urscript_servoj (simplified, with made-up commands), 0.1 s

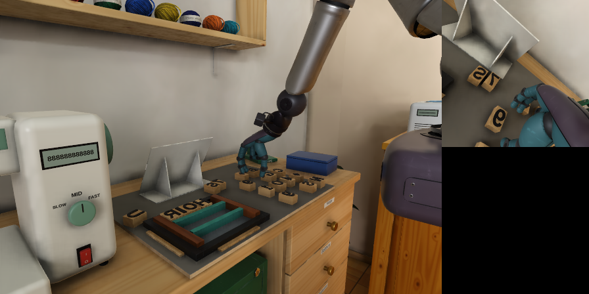R joints 26 45 9 111 -29 -12 9, 545 -109 825, 0 -1 -100, 100 -1 0, 52, tips 15 13 125, 24 80 125, 6 80 126, -10 40 66, -22 39 60. Torso joints 685. Base. Camera 63 521 1062, 69 -70 -20, -72 -70 -1
servoj([0.4520, 0.7783, 0.1597, 1.9428, -0.5055, -0.2133, 0.1587])
rq_move(117)
set_thumb([0.015, 0.013, 0.125])
set_index([0.024, 0.080, 0.125])
set_middle([0.006, 0.080, 0.126])
set_ring([-0.010, 0.040, 0.066])
set_little([-0.022, 0.039, 0.060])
set_torso([0.685])
set_base([0.000, 0.000, 0.0000])

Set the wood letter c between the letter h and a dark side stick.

servoj([0.7431, 0.8424, 0.3458, 1.8545, -0.7058, -0.1174, 0.1474])
set_index([0.024, 0.081, 0.125])
set_little([-0.021, 0.039, 0.059])
